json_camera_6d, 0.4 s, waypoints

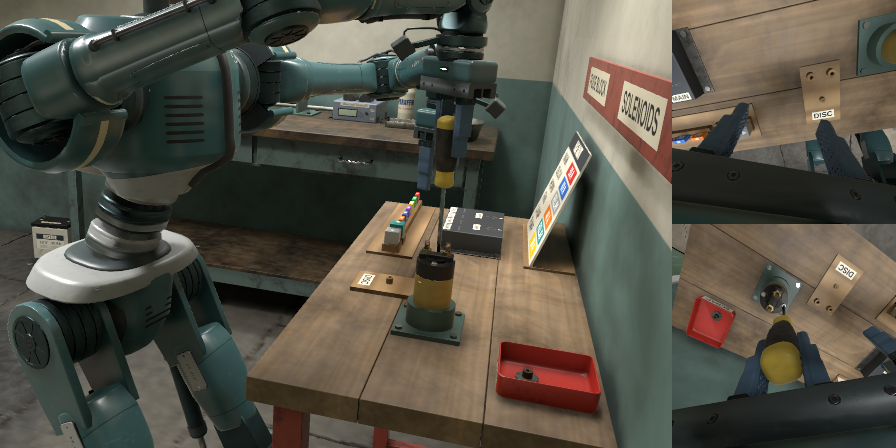R 163 -110 917, -5 95 30, -46 -29 84, 29. L 174 -77 1113, -7 95 30, -63 19 -75, 74. Base. Camera 428, 6 -95 -30
{"right": {"position": [0.163, -0.110, 0.917], "rotation": [-0.888, 0.094, -0.450, -0.457, -0.286, 0.842], "gripper": 0.029}, "left": {"position": [0.174, -0.077, 1.113], "rotation": [0.774, 0.240, -0.586, -0.629, 0.194, -0.752], "gripper": 0.074}, "base": [0.000, 0.000, 0.000]}

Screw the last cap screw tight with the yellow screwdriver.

{"right": {"position": [0.162, -0.108, 0.915], "rotation": [-0.918, -0.165, 0.360, 0.392, -0.257, 0.883], "gripper": 0.000}, "left": {"position": [0.174, -0.077, 1.113], "rotation": [0.774, 0.240, -0.586, -0.629, 0.194, -0.752], "gripper": 0.074}, "base": [0.000, 0.000, 0.000]}
